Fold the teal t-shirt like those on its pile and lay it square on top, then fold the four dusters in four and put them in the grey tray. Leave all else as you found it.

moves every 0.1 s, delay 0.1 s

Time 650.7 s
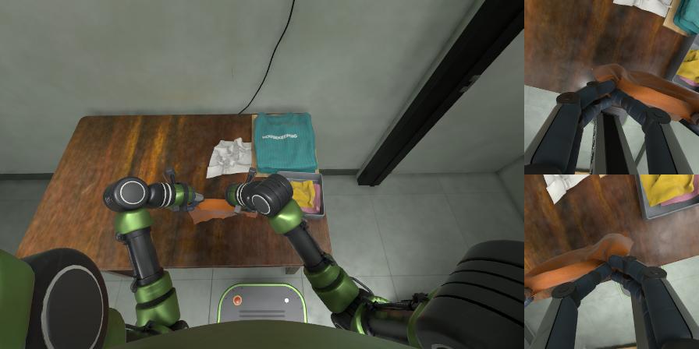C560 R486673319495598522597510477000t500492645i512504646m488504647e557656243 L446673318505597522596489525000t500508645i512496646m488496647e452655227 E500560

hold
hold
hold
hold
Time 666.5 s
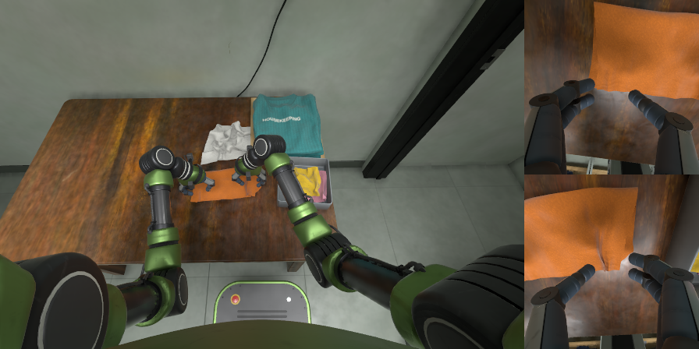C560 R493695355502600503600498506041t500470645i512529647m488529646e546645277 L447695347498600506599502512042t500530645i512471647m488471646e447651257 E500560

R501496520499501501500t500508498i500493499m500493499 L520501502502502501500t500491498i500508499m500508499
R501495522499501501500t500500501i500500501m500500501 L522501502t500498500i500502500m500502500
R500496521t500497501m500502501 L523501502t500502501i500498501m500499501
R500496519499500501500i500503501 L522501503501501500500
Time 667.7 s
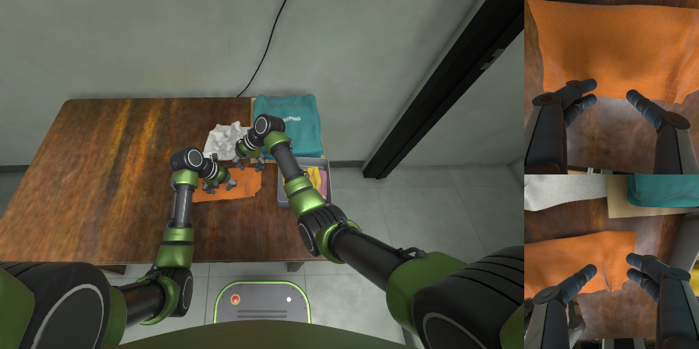C560 R492693371500600499600500505040t500471646i512528647m488528647e541637292 L467700350496600507600503507039t500529646i512472647m488472647e450651258 E500560

R494499505 L508515500
R494499504 L505515499
R495499502 L503513499500500500500
R496500501 L502510499
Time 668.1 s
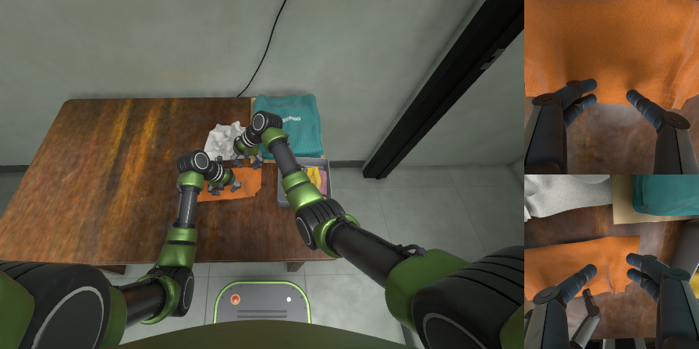C560 R491693372500600498600500505040t500471646i512528647m488528647e540635294 L469705350496600507600503507039t500529646i512472647m488472647e450651258 E500560

L501506499
hold
hold
R500499499 Lt500501500
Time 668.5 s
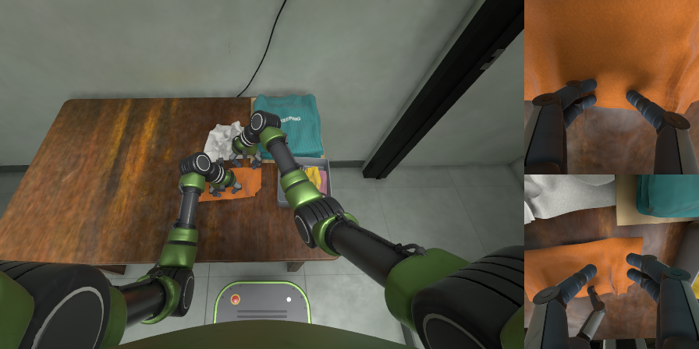C560 R489693373500600498600500505040t500471646i512528647m488528647e540634295 L470707350496600507600503507039t500528645i512472647m488472647e451651258 E500560

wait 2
L499501499t500496500i500505500m500505500
L498501499
L496501499t500496500i500505500m500505500
L496501499t500496500i500505500m500505500
L495501498t500496500i500505500m500505500
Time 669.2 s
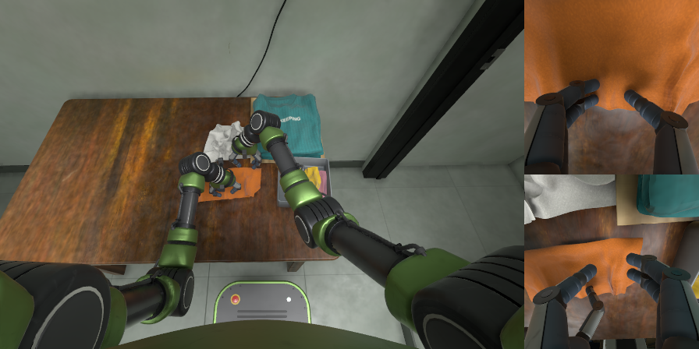C560 R489693373500600498600500505040t500471646i512528647m488528647e540634295 L469707350496600507600503507031t500525645i512477647m488476647e450651258 E500560

L495501498t500496500i500505500m500505500
L495501498t500496500i500505500m500505500
L496501498t500496500i500505500m500505500
L496501498t500496501i500505500
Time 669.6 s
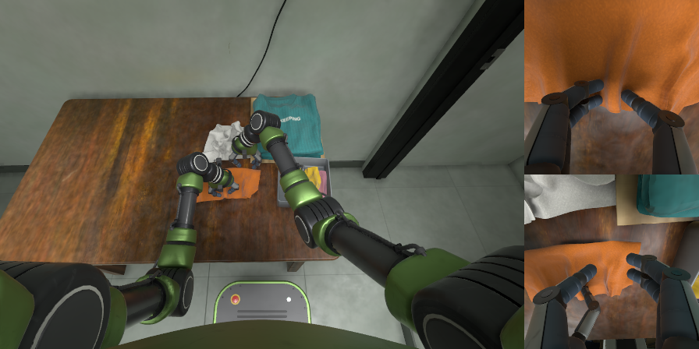C560 R489693373500600498600500505040t500471646i512528647m488528647e540634295 L467707350496600507600503507021t500520645i512483647m488482646e450651258 E500560

L496501498t500496501i500506500m500504501
L495501499t500496500i500506499m500504500
L495501499t500495500i500506500m500505500
L495501499t500494500i500505500m500505500
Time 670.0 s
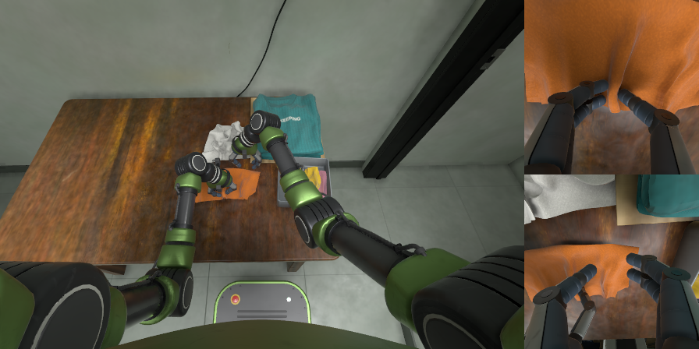C560 R489693373500600498600500505040t500471646i512528647m488528647e540634295 L466707350497600507600503507011t500516646i512489647m488487646e450651258 E500560

L495501498i500505500m500504500
Lt500495500i500506500m500504501
Lt500499499i500506499m500505500
Li500506500m500506500
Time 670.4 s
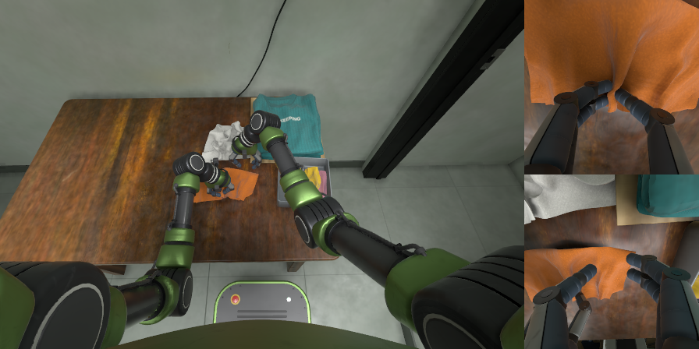C560 R489693373500600498600500505040t500471646i512528647m488528647e540634295 L465707350497600507600503507003t500513646i512494647m488491647e450651258 E500560

Lt500499499i500506499m500504499
Lt500492498i500504498m500505498
Lt500486495i500507496m500509496
Lt500482492i500510494m500512494
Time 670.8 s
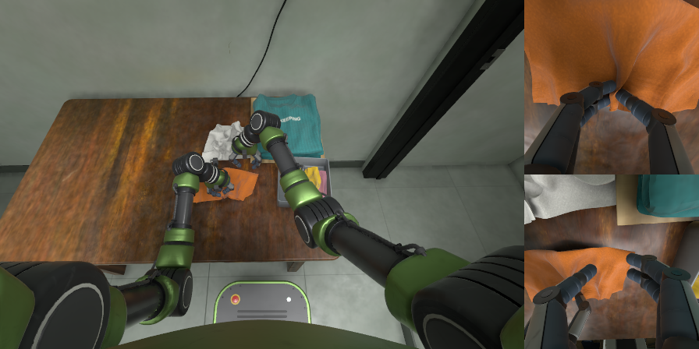C560 R489693373500600498600500505040t500471646i512528647m488528647e540634295 L465707350496600507600503507001t500514646i512498647m488492647e450651258 E500560

hold
hold
hold
hold
R500499499 L500500498502500500500
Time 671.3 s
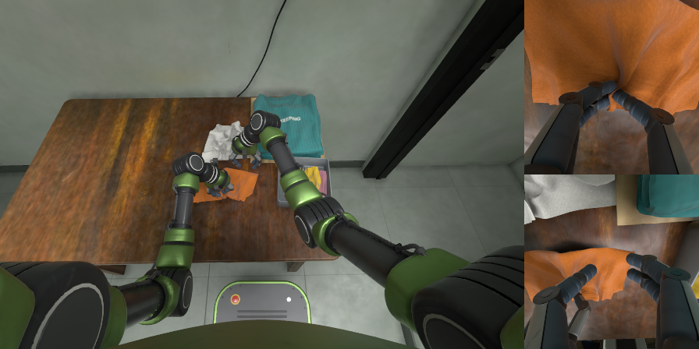C560 R489693373500600498600500505040t500471646i512528647m488528647e540634295 L465707350496600507600503507000t500510645i512497646m488493646e450651258 E500560

R498499499 L500499498504500500500
R496500499499500500500 L500498497507500501500
R493500499 L501496496510500501500
R490500498 L501495495512501501500
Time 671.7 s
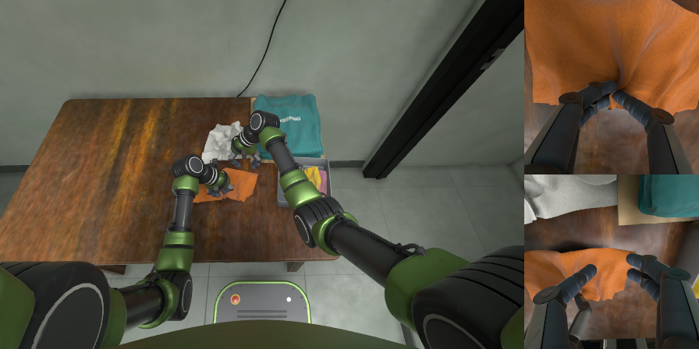C560 R488693373500600498600500505040t500471646i512528647m488528647e539634295 L465707349496599512600503508000t500510645i512498646m488493646e450651256 E500560

R488500498500500499500 L500494495514501501500
R485500498500500499500 L500494494516501501500
R483501498 L500494494517500501500
R479502497499500499500 L500495494516500501500
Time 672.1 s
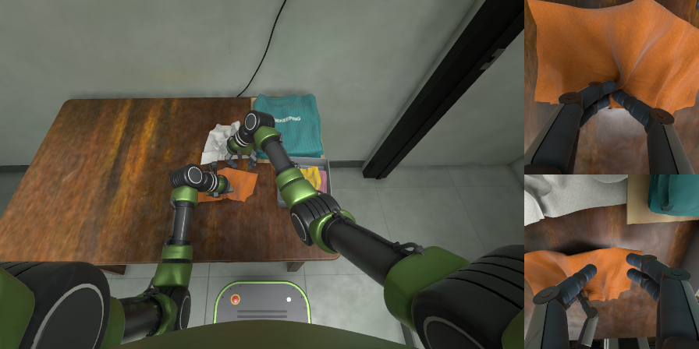C560 R484694372501600497600499505040t500471646i512528647m488528647e537632296 L465705348495596529600503507000t500510645i512498646m488493646e450652244 E500560

R476504497499501499500 L500496495513501501500
R473506496498501499500 L500497496509501501500
R471507497499501499500
R473508497499501499500 L500499498503500500500
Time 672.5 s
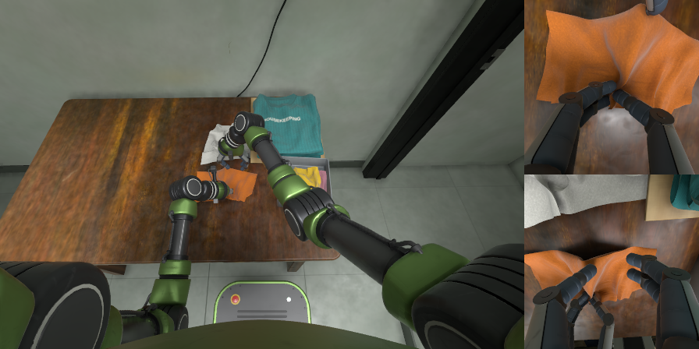C560 R476696372502600495600498504040t500471646i512528647m488528647e532629299 L464704348494592540600503507000t500510645i512498646m488493646e450652238 E500560

R476509496
R482510496
R487510496501500500500
R492510497
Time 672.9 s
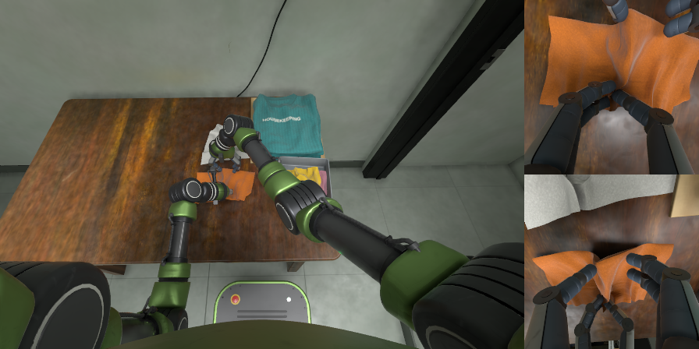C560 R470698371503600495600497504040t500471646i512528647m488528647e528626301 L464704347494591541600503507000t500509644i512497646m488495645e450652237 E500560

R495508497
R497505498
hold
hold
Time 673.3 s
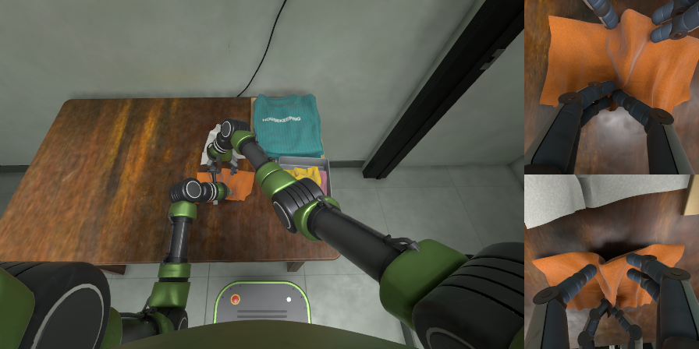C560 R467701370503600495600497504040t500471646i512528647m488528647e526624301 L464704347494591541600503507000t500509644i512497646m488495645e450652237 E500560

hold
R500501498
R500503498
R499506497 L501499499501501500500
R499507496500501501500
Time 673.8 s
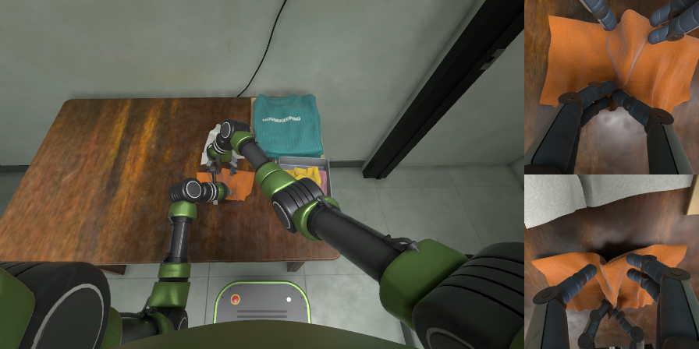C560 R467702370503600496600497504040t500471646i512528647m488528647e526624301 L464704347495591541600503507000t500509644i512497646m488495645e450652237 E500560

R499509495 L501499499502502500500
R499509495499502501500
R499508496 L500499499502502500500
R499506497
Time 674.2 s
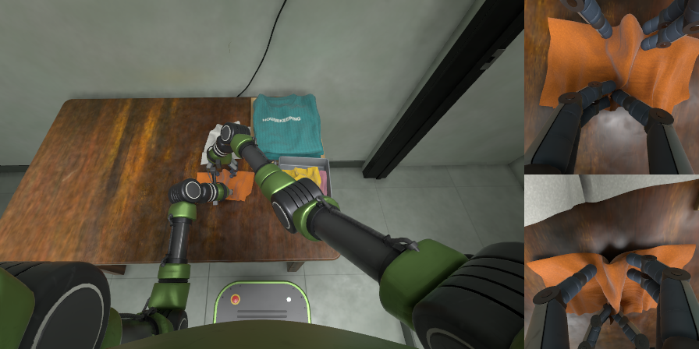C560 R467705369502600495600498503040t500471646i512528647m488528647e526624301 L465704347495590543600503505000t500509644i512497646m488495645e450652236 E500560

Re499501501
R500502498
hold
hold
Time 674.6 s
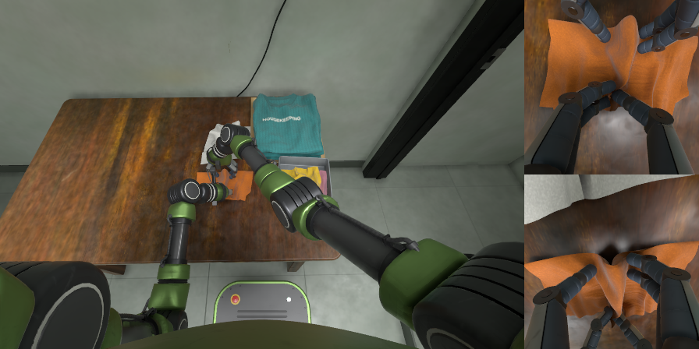C560 R466706369502600494600498502040t500471646i512528647m488528647e526624301 L464703347496590543600503504000t500509644i512497646m488495645e450652236 E500560

R501499499
hold
hold
hold
R501498499
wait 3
Rt500504500i500495500m500495500
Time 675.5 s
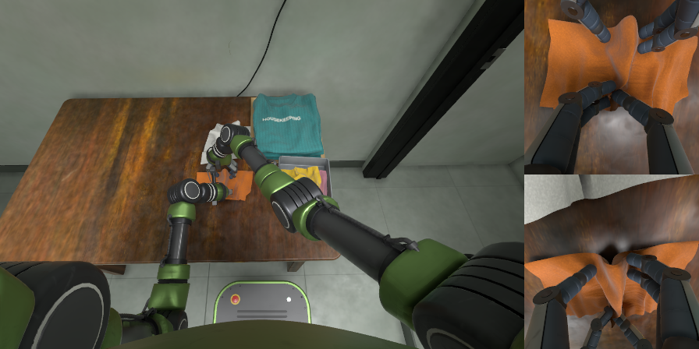C560 R466705369502600494600498502040t500471646i512528647m488528647e526624301 L464703347496590543600503504000t500509644i512497646m488495645e450652236 E500560

Rt500505500i500494500
R500499499t500505500m500494500
Rt500505500i500494500m500494500
Rt500505500i500494500m500494500
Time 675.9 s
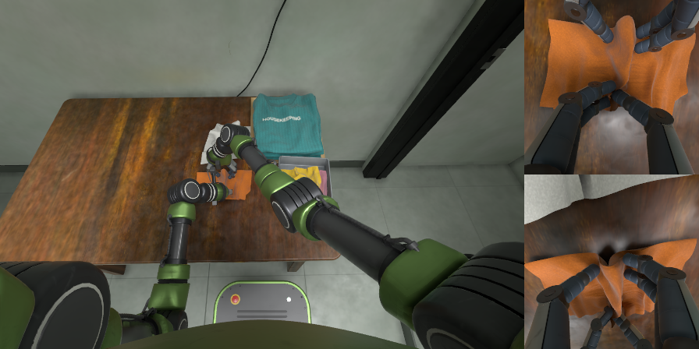C560 R466705369502600494600498502028t500477646i512522647m488522647e526624301 L464703347496590543600503504000t500509644i512497646m488495645e450652236 E500560

Rt500505500i500494500m500494500
Rt500505500i500494500m500494500
Rt500505500i500494500m500494500
Rt500505500i500494500m500494500
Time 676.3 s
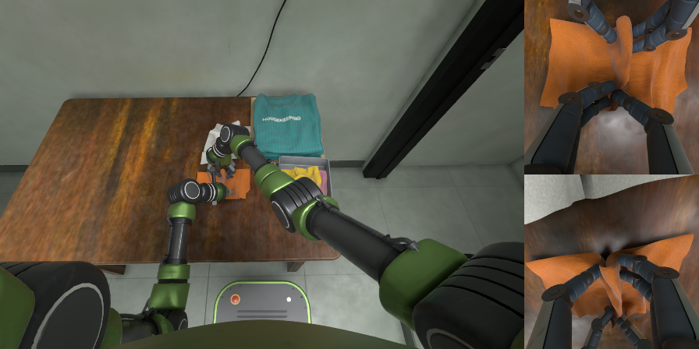C560 R466705369502600494600498502016t500482646i512515647m488515647e525624301 L464703347496590543600503504000t500509644i512497646m488495645e450652236 E500560

Rt500505500i500494500m500494500
Rt500505500i500494500m500494500
Rt500505500i500493500m500494500
Rt500505500i500493500m500494500
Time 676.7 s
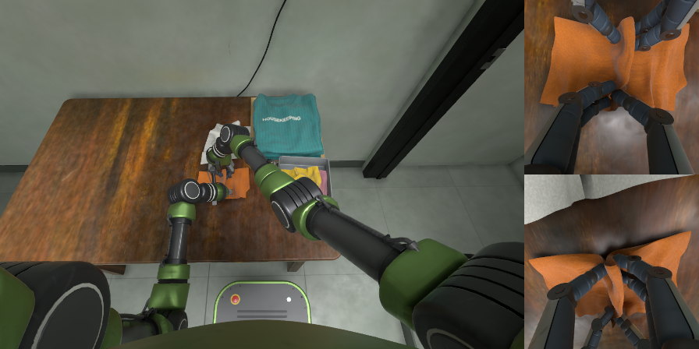C560 R466705369502600494600498502006t500487646i512510647m488510647e525624301 L464703347496590543600503504000t500509644i512497646m488495645e450652236 E500560

Rt500506499i500493499m500494499
Rt500507499i500493499m500493499
Rt500505499m500493499
Rt500508497i500493497m500493497
Rt500515493i500487494m500488494
Rt500519490i500484492m500485492
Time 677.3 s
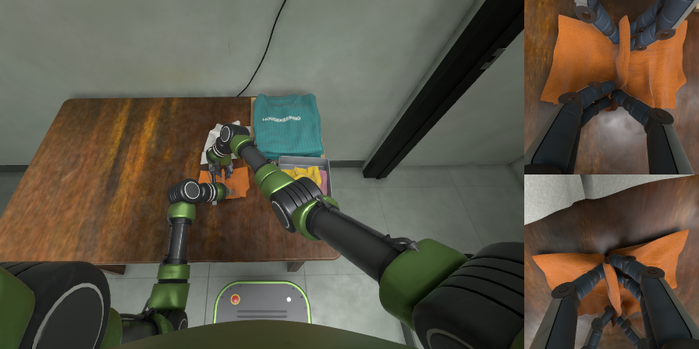C560 R466705369502600495600498502000t500489647i512505648m488506648e525624302 L464703347496590543600503504000t500509644i512497646m488495645e450652236 E500560

hold
R500500499t500519491
hold
hold
R499499499
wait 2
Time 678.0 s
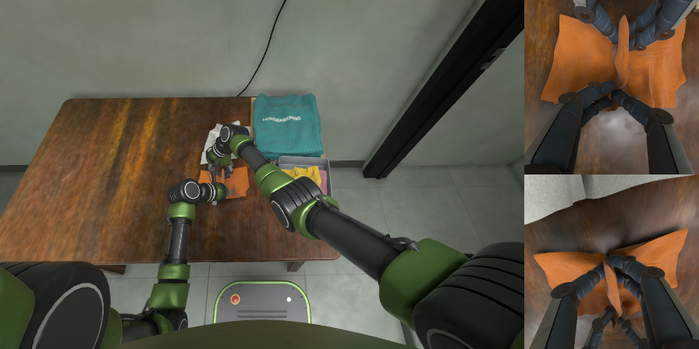C560 R466705369502600495600498502000t500489646i512505648m488506648e525623302 L464703347496590543600503504000t500509644i512497646m488495645e450652236 E500560

hold
R499500499
hold
R499499499
R499499499
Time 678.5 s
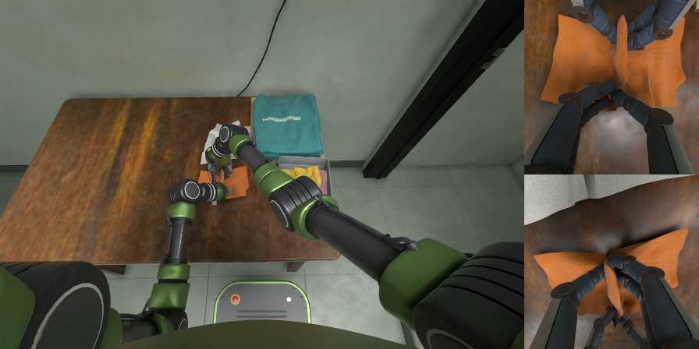C560 R465705369502600494600498502000t500489646i512505648m488506648e525623302 L464703347496590543600503504000t500509644i512497646m488495645e450652236 E500560

hold
hold
hold
hold
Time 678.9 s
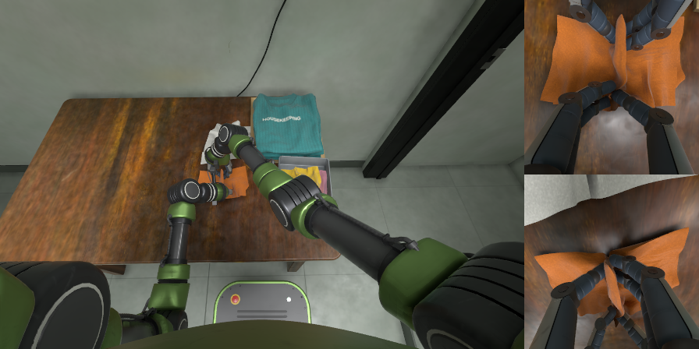C560 R465705369502600495600498502000t500489646i512505648m488506648e525623302 L464703347496590543600503504000t500509644i512497646m488495645e450652236 E500560

hold
R501497499 L501497499
R501494499 L501495499
R501490499501500500500 L501491499
R501487499 L501489499501501501500
R502485498 L501487499
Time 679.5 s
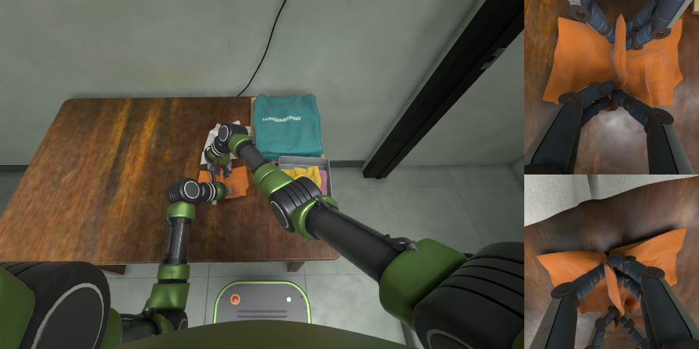C560 R465704369502600495600498502000t500489646i512505648m488506648e525623301 L464702347496590543600503504000t500509644i512497646m488495645e450652236 E500560

R502485498 L502486499
R502484499501500500500 L502485499
R501484499 L501485500
R501484499 L501485500
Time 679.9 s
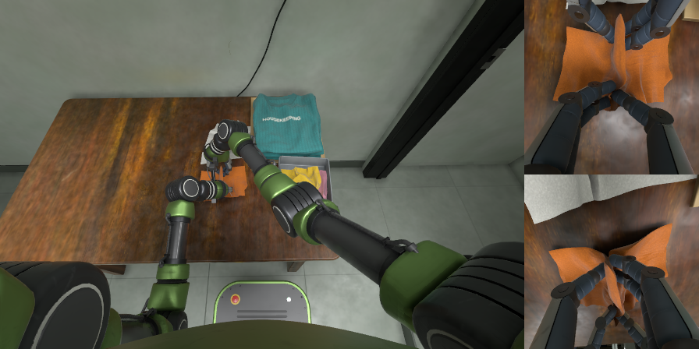C560 R465699369502600496600498502000t500489646i512505648m488506648e526626299 L465697347495590544600503504000t500509644i512497646m488495645e450652236 E500560

R501485498 L501486499
R501486499 L501488499
R501489499 L501490499
R501492499 L501493499
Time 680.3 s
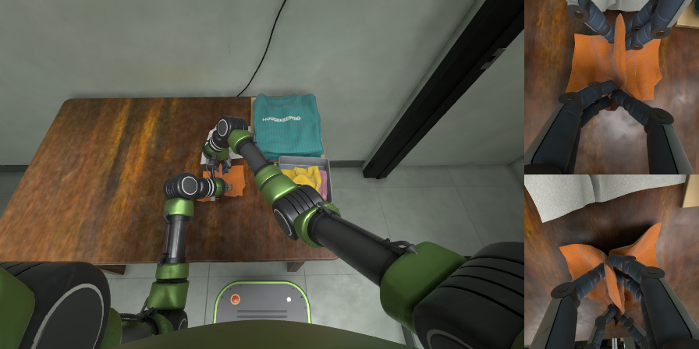C560 R465695369502600496600498502000t500489646i512505648m488506648e527627298 L465693347495590544600503504000t500509644i512497646m488495645e450652236 E500560

hold
R501498499501500500500
hold
hold
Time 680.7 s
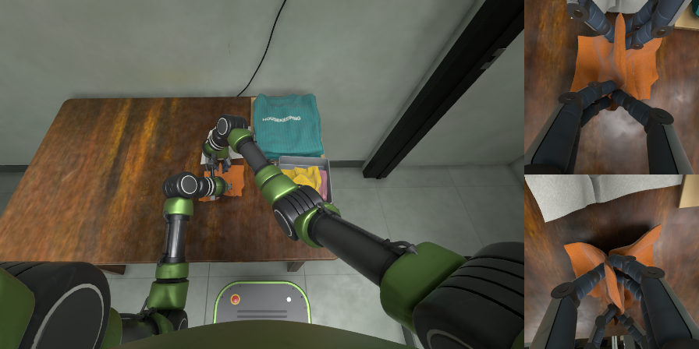C560 R465693369502600496600498502000t500489646i512505648m488506648e527627298 L465692347495590544600503504000t500509644i512497646m488495645e450652236 E500560

hold
R500495499 L501495499501500500500
R500490499501500500500 L501491499
R501484498 L501485499
R501480498502500500500 L501481499501500500500
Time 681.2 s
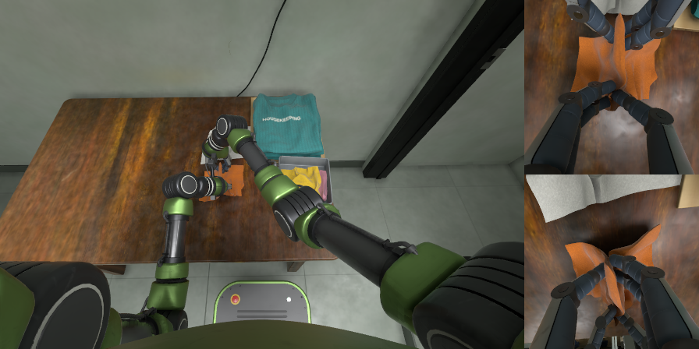C560 R465693369502600497600498502000t500489646i512505648m488506648e527628297 L465691347495589545600503504000t500509644i512497646m488495645e450652236 E500560

R502477498502500500500 L501477499502500500500
R502474498503500500500 L501475499
R502473498 L502474499502500500500
R502473498502500500500 L502474499
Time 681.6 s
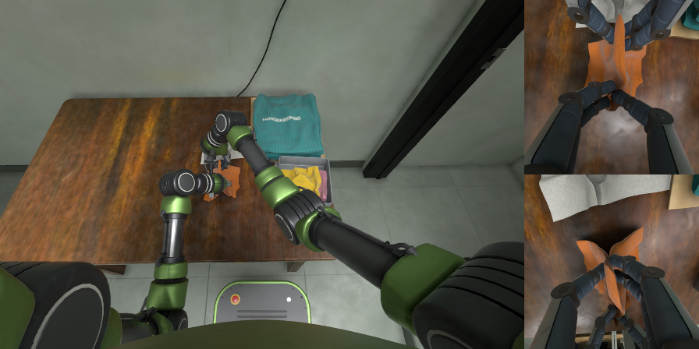C560 R465686368502600499600498502000t500489646i512505648m488506648e528629296 L465685347496589546600503504000t500509644i512497646m488495645e450652236 E500560

R503474498502500500500 L504474499502500500500
R505475498 L505475499
R509476498 L509476498
R512476498501500500500 L512477498501500500500
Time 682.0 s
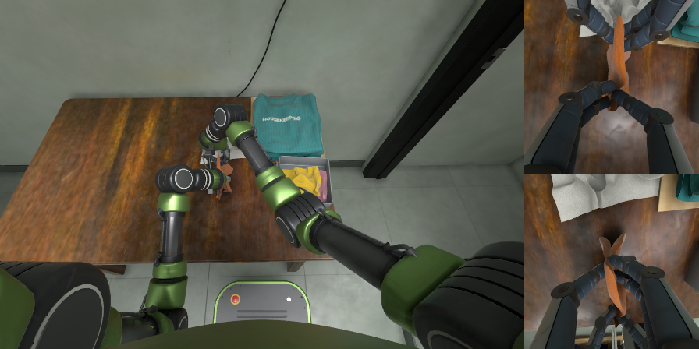C560 R466677368502600502600498502000t500489646i512505648m488506648e529631295 L466676347496588548600503504000t500509644i512497646m488495645e450652238 E500560

R516477498 L516478498502501500500
R519477498 L518479498
R520479498501500500500 L520480498
R520482498 L520482498501500500500
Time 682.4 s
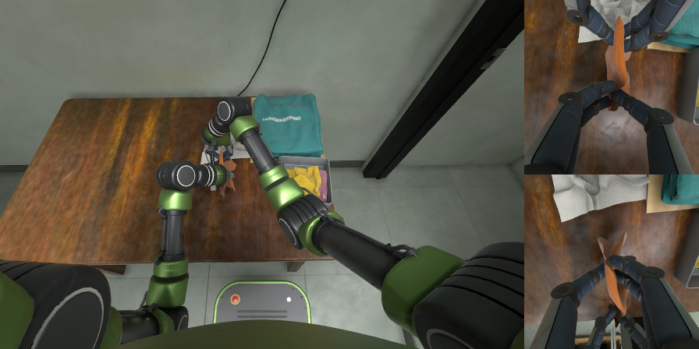C560 R471670368502600503600498502000t500489646i512505648m488506648e531632294 L471669347496587549600503503000t500509644i512497646m488495645e450652239 E500560

R518485498 L518485498
R515489499 L515489499
R510492499 L510493499
L505496499
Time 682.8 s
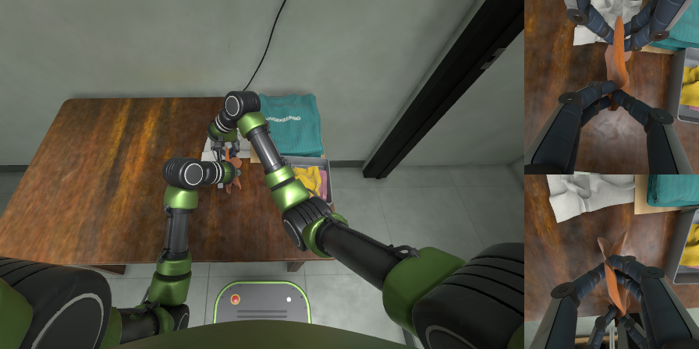C560 R476666368502600503600498502000t500489646i512505648m488506648e533633293 L476665347496587549600503503000t500509644i512497646m488495645e450652241 E500560

hold
hold
hold
hold
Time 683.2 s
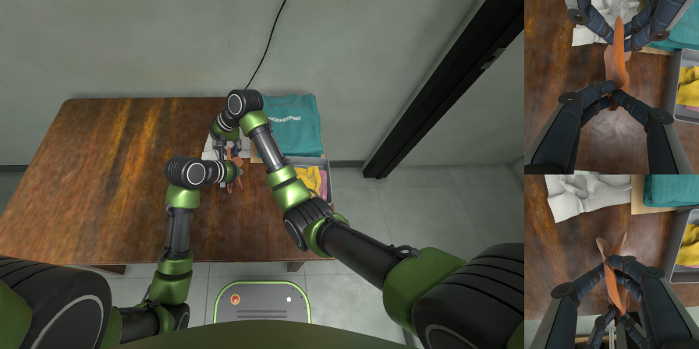C560 R477665368502600503600498502000t500489646i512505648m488506648e533633293 L477664347496587549600503503000t500509644i512497646m488495645e450652241 E500560

hold
hold
hold
hold
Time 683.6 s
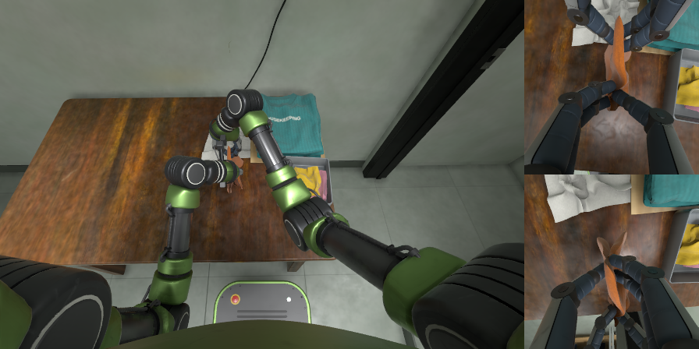C560 R477665368502600503600498502000t500489646i512505648m488506648e533633293 L477664347496587549600503503000t500509644i512497646m488495645e450652241 E500560

hold
hold
R505499498 L505499498
R511499498 L511500498
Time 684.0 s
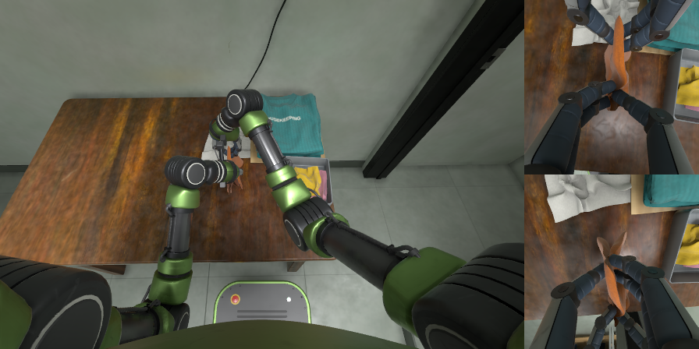C560 R477665368502600503600498502000t500489646i512505648m488506648e533633293 L477664347496587549600503503000t500509644i512497646m488495645e450652241 E500560

R517500497 L517500497
R522500496 L522500496
R527500495 L527500495
R532501495 L531501494501500499500
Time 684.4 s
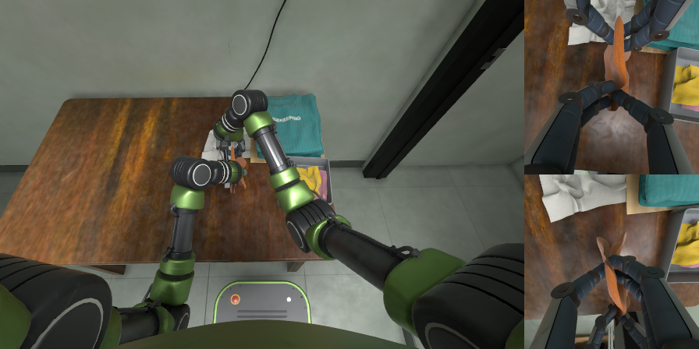C560 R482665367502600503600498502000t500489646i512505648m488506648e536635292 L482665346496587549600503503000t500509644i512497646m488495645e450652241 E500560

R535502494 L535502495
R538502495 L538503495
R539502496500500499500 L539503496500501499500
R539503497 L540503497
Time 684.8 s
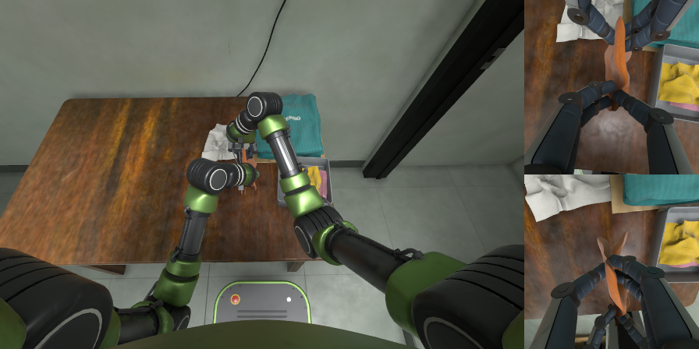C560 R491666366502600503600498502000t500489646i512505648m488506648e540638289 L491665345496587550600502504000t500509644i512497646m488495645e449652242 E500560

R539504498 L539504498
R538505499500500499500 L538504499500501499500
R538505501 L538506500500501498500
R537506501500500499500 L537506501
